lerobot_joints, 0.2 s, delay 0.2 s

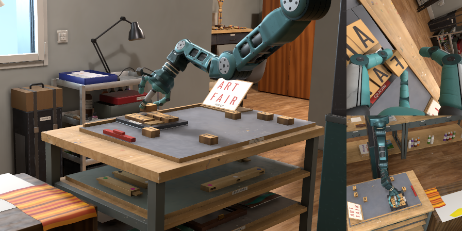R joints 13 47 55 36 -87 41, 743 -71 944, 69 -6 -72, 29 -89 35, 59, tips 0 -36 153, 37 21 152, -31 18 152. Torso joints 690. Base. Camera -729 1382 1347, 66 -72 -22, -73 -68 3
{"j1.pos": 13.0, "j2.pos": 47.0, "j3.pos": 54.6, "j4.pos": 36.4, "j5.pos": -86.7, "j6.pos": 40.8, "grip.pos": 40, "thumb_x.pos": 0.0, "thumb_y.pos": -35.6, "thumb_z.pos": 152.6, "index_x.pos": 37.1, "index_y.pos": 21.4, "index_z.pos": 152.0, "middle_x.pos": -30.8, "middle_y.pos": 17.8, "middle_z.pos": 152.5, "t1.pos": 689.9, "forward.pos": 0.0, "left.pos": 0.0, "turn_left.pos": 0.0}

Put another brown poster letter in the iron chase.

{"j1.pos": 13.2, "j2.pos": 46.5, "j3.pos": 53.3, "j4.pos": 36.5, "j5.pos": -85.3, "j6.pos": 39.6, "grip.pos": 30, "thumb_x.pos": 0.0, "thumb_y.pos": -27.3, "thumb_z.pos": 150.3, "index_x.pos": 37.1, "index_y.pos": 21.4, "index_z.pos": 152.0, "middle_x.pos": -20.6, "middle_y.pos": 11.2, "middle_z.pos": 149.0, "t1.pos": 690.0, "forward.pos": 0.0, "left.pos": 0.0, "turn_left.pos": 0.0}
